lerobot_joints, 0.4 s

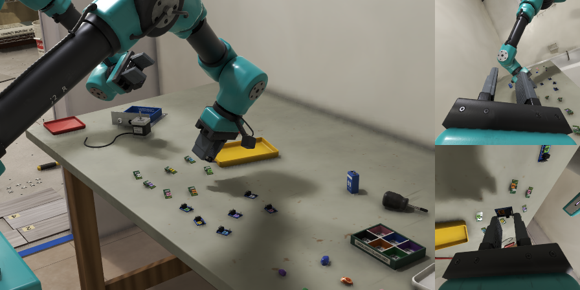R joints -18 60 77 7 66 -84, 633 2 85, -41 30 -86, -90 -26 34, 25. L joints 20 48 89 83 100 1, 612 237 241, 15 -91 39, -74 -36 -57, 36. Camera -104 -1167 660, 51 77 -38, 82 -57 -4
{"right_j1.pos": -17.7, "right_j2.pos": 60.3, "right_j3.pos": 77.2, "right_j4.pos": 6.6, "right_j5.pos": 66.0, "right_j6.pos": -84.2, "right_grip.pos": 27, "left_j1.pos": 20.0, "left_j2.pos": 47.8, "left_j3.pos": 89.4, "left_j4.pos": 83.5, "left_j5.pos": 100.1, "left_j6.pos": 1.1, "left_grip.pos": 38}

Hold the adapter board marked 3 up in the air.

{"right_j1.pos": -16.9, "right_j2.pos": 62.4, "right_j3.pos": 69.4, "right_j4.pos": 14.1, "right_j5.pos": 76.3, "right_j6.pos": -71.7, "right_grip.pos": 23, "left_j1.pos": 19.3, "left_j2.pos": 47.9, "left_j3.pos": 88.7, "left_j4.pos": 84.1, "left_j5.pos": 99.6, "left_j6.pos": 1.7, "left_grip.pos": 38}
